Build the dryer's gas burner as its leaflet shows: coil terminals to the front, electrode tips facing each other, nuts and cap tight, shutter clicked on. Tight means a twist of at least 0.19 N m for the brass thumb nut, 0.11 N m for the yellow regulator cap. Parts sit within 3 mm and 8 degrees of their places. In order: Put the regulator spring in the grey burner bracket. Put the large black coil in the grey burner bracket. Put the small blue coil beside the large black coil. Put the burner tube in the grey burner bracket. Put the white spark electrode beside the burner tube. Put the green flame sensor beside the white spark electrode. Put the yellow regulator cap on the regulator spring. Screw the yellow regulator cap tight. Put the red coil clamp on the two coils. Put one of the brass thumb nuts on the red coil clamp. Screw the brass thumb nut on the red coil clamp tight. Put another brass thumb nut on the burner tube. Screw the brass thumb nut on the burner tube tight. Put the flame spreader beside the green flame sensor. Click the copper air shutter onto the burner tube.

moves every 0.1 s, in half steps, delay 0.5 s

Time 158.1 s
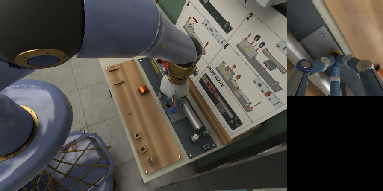C560 R526637323500600500410500544002t500491646i508504645m492504645e476525282

R500512500500610500500
R500512500500620500500
R500512500501622502500i500500501m499500501
R498512501501622502500t500499501
R498512501498622501500
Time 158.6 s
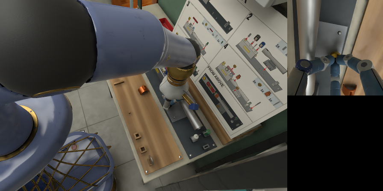C560 R526638323501600500400501508005t500490646i509505646m491505646e477526281

R498512501498622501500
R497512499501622502500
R497512499501622502500
R497512499500624500500t500499501m499501501e495498532
R498512501498624501500m499501501e494500535
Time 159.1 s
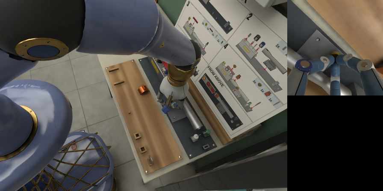C560 R527639323501600501458500591005t500490646i509505646m491505646e475522291

R498512501501622502500
R498512501501622502500
R497512502500622500500
R497512502500622500500
R498512504500622500500t500498502
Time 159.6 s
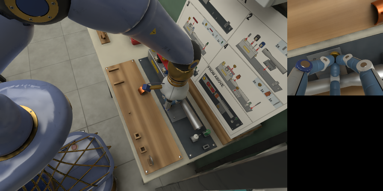C560 R527639323501600500560499580004t500490646i509505646m491505646e472520299

R499512503500622500500m499501502
R499512503500622500500
R499512503500622500500i502500501
R499512503500622500500t500496501m498500501
R501512502500622500500
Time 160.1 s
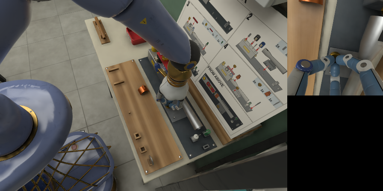C560 R526639323501600501599499486004t500490646i508505646m491505646e469520309

R501512502500622500500
R501512504500622500500
R501510504500622500500t500496502
R502510503500622500500
R502510503500592500500
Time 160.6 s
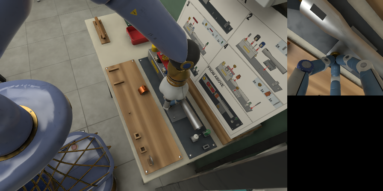C560 R526639323501600500545500410004t500491647i509505647m492506647e466521317

R502510503499546498500m497500502
hold
R501510502m497499502
hold
R501506502t500496502
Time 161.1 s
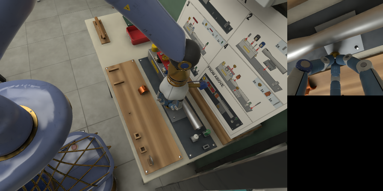C560 R526639323500600500443500418004t500490646i509505646m492506646e464524327

R502496503i502502501m496499501
R502494503500472500500
R501496502500426500500i500501500
R502498499500394500500t500502499i499499499m501501499
R502498499500382500500t500503498m502501499
R500498500500382500500
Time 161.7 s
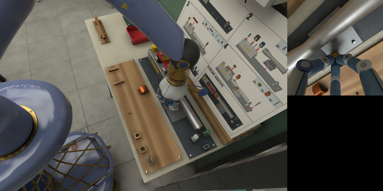C560 R526639323500600499428500431005t500489647i509505647m492505647e463525329

R499498498501382502500m501500500
R500500500501382502500m501500500
R500500500500380500500
R500500500500380500500
R500500500501382502500
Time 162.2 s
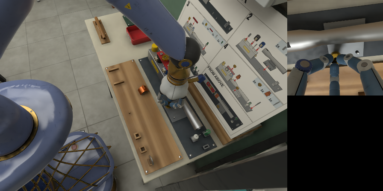C560 R526638323501600499497499400007t500488647i510505647m490505647e465521322

R500500500501382502500
R500500500501382502500
R500500500500382500500
R500500500500382500500
R499500498501382502500
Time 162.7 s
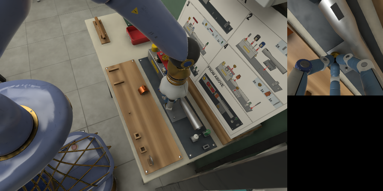C560 R526638323501600500586499450006t500489646i510505647m491505647e468519312

R499500498501382502500e515506454
R500500500501382502500
R500500500500380500500
R500500500500380500500
R500500500500382500500
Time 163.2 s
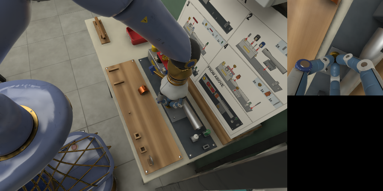C560 R526638323501600500586499551006t500489646i510505647m491505647e471519302

R500500500501382502500
R500500500501382502500
R500500500500382500500
R500500500500382500500
R498502501500382500500
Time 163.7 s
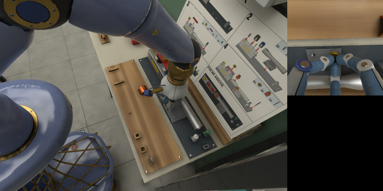C560 R526638323500600500495500600006t500489646i510505647m491505647e474521292

R500500500501382502500
R500506500501410502500
R500512500502458499500
R498514501502520499500
R499512498500576500500
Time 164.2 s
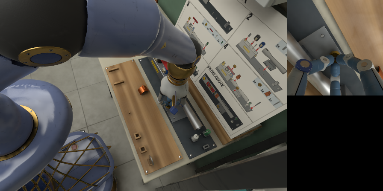C560 R526638323500600499410500544006t500489646i510505647m491505647e477525283

R499510498498610501500i499501500
R499510498498620501500
R497510499500622500500t500500501i499501501
R497510499500622500500t500501500i498500500m501499500
R497510499499622503500t500504498i494498497m505497497
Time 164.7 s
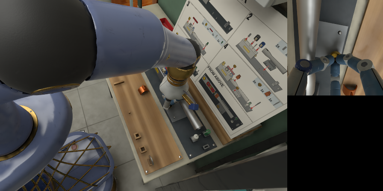C560 R526639323500600500400500508005t500489646i510505646m491505646e477526282

R497512499499624503500t500505497i493497496m507496496
R497510499500624500500t500504498i495498497m505497497e495496532
R497508499500622500500i496498498m504497498
R497508499501622502500t500504499i494497497m506496497
R498508501501622502500i493496496m507496496
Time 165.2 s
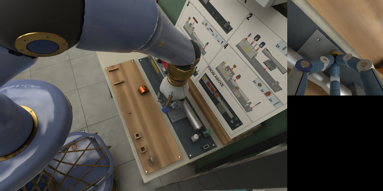C560 R527639323501600500457500590005t500489646i509505646m491505646e475522291

R498508501500622500500t500498502i501501501m499500501
R498508501498622501500t500501500i497498499m503498499
R498508501500622500500t500502499i495497497m505496497
R499508503500622500500
R499508503500622500500t500501499i496498498m504497498
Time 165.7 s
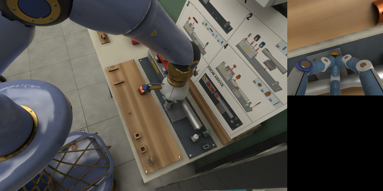C560 R527639323501600501551499586000t500492644i506504645m494504645e473521298

R499506503500622500500t500501500m503497499
R499506503500624500500i496498498m504497498
R499506503500624500500t500502499i495497497m505496497
R499506503500622500500
R499506503500622500500i496497498m504497498
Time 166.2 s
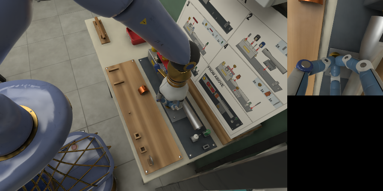C560 R526639323501600500599499486000t500493644i506504645m494504645e469520310

R499506503499622498500
R501506502499622498500i494497497m505496497
R501506502500622500500t500503499
R501506502500622500500
R501506502500592500500
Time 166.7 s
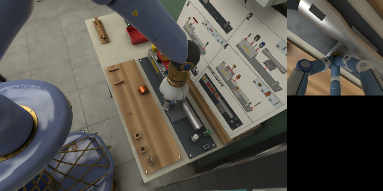C560 R526639323500600500535500406000t500493644i507504645m494504645e466522320

R500506500499546498500
hold
hold
R502498499
R502490499500494500500t500501500i497499499m502499499
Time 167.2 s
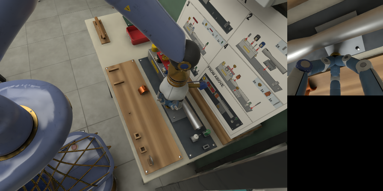C560 R526639323500600500443500418000t500493644i507503645m494504645e464525328

R502490499500456500500t500497501i501501501m498501501
R500494500500412500500t500496502i504503502m496502502
R500498500500386500500t500496501
R500498500500380500500t500499501i501501501m499501501
R500500500500382500500t500501500
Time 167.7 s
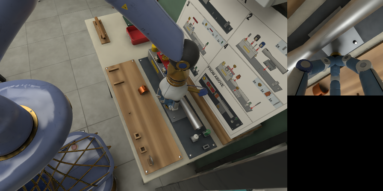C560 R526639323501600500428500431000t500492645i507503645m494504645e463525330

R500500500500382500500
R500500500500382500500
R500498500501382502500
R500500500501382502500
R500500500500382500500
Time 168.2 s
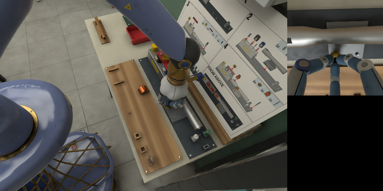C560 R526638323501600500495500400007t500488646i510506647m490505646e464522323

R500500500500380500500
R500500500500380500500
R500500500501382502500
R500500500501382502500
R500500500500382500500
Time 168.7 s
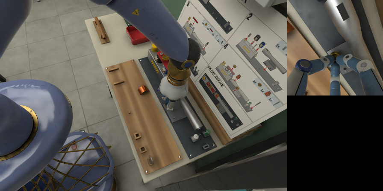C560 R526638323501600500590499457005t500490646i509505647m491506647e468519312

R500500500500382500500
R500500500500382500500
R499500498500382500500
R499500498500382500500
R500500500501382502500
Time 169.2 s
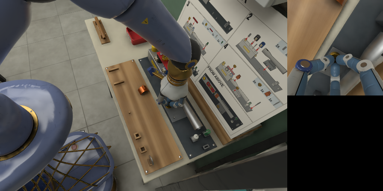C560 R526638323500600501587499550005t500490646i509505647m491506647e470519304

R500500500501380502500e514516457
R500500500500380500500
R500500500500382500500
R498500501500382500500
R500500500500382500500
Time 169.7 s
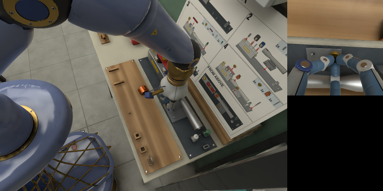C560 R526638323500600500487500599005t500490646i509505647m491506647e474521292

R500502500500390500500
R500508500500430500500
R500514500500480500500
R498512501500542500500
R500512500500592500500
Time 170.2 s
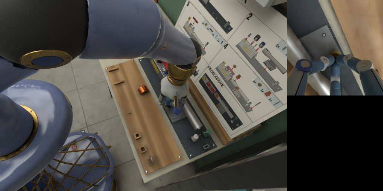C560 R526638323500600500407500536005t500490646i509505647m491506647e477525283

R499512498500616500500
R499512498500622500500
R497510499501624502500m499500501
R497510499501624502500t500500501
R497510499500622500500
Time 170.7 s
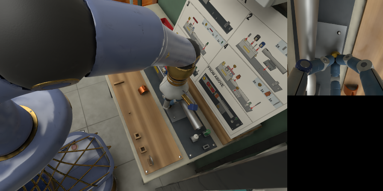C560 R526639323500600499401501515005t500490646i509505646m491505646e477526283

R497512499498622501500i500501501
R498512501499622503500t500499501
R497512502501622502500
R497512502500622500500
R497512502500622500500i501501501
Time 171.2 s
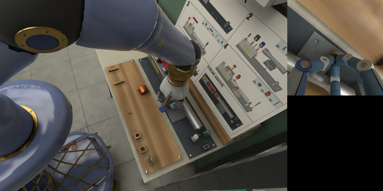C560 R527639323501600501466500594005t500490646i509505646m491505646e474522292

R497512502501622502500
R498512501501622502500
R499512503500622500500t500498501
R498512504500622500500i502501501m499500501
R499512503500622500500e494506535
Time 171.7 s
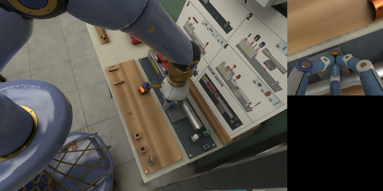C560 R527639323501600500566499575004t500490647i508505646m491505647e471520302

R499510503500622500500
R499510503500622500500
R501510504500622500500
R501510504500624500500t500497501
R502510503500624500500i503501501
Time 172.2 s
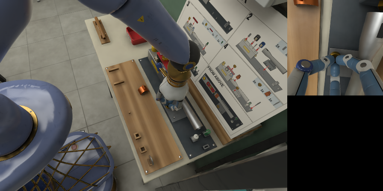C560 R526639323501600500597499478004t500490646i508505647m491505647e468520312

R501510502500622500500
R501510502499622498500
R502510503499622498500m498499501
R502510503499614498500
R501510502500574500500
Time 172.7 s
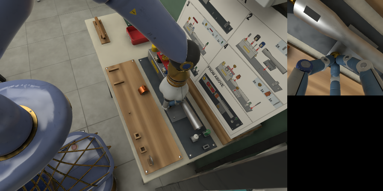C560 R526639323500600500526500404004t500490646i508505646m491506647e466522321

hold
R503510501500508500500m497499501
hold
Rt500497502
R501508502
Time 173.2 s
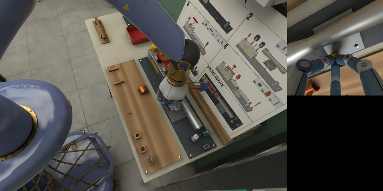C560 R526639323500600500432500427005t500490646i509505646m492506646e463526330

R501502502
R501494502499494498500i502502502
R501494502499454498500m497499501
R501496502500410500500t500499500i499500500m500500501
R502498499500386500500t500502499i498499499m501501500
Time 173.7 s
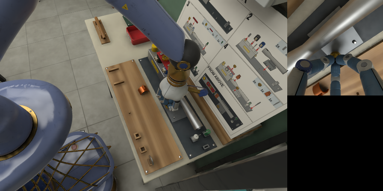C560 R526639323500600500428500431005t500490646i509505646m492506646e463526330

R502498499500382500500m502501499
R500498500500382500500i499499499
R500500500501382502500
R500500500501382502500
R499500498500382500500
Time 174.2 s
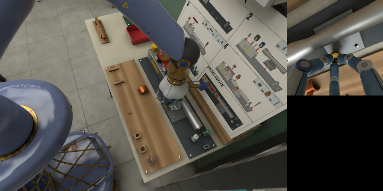C560 R526639323500600499463500407009t500487648i511507648m489505648e464523326

R499498498500380500500
R500500500501380502500
R502500499501382502500
R500500500501382502500
R500500500500382500500
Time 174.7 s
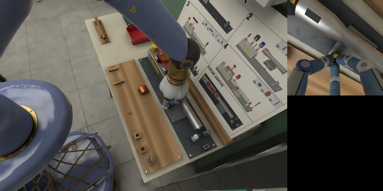C560 R526638323501600500555499417006t500489647i509505647m491505646e466521318

R500500500500382500500
R500500500501382502500
R500500500501382502500
R500500500500382500500
R500500500500382500500
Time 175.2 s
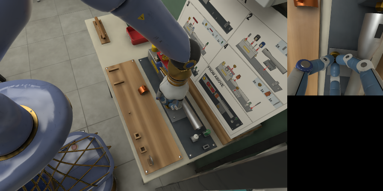C560 R526638323501600500600499509006t500489647i509505647m491505646e469519308

R500500500500382500500
R500500500501382502500
R500500500501380502500
R499502498500380500500
R499500498500382500500
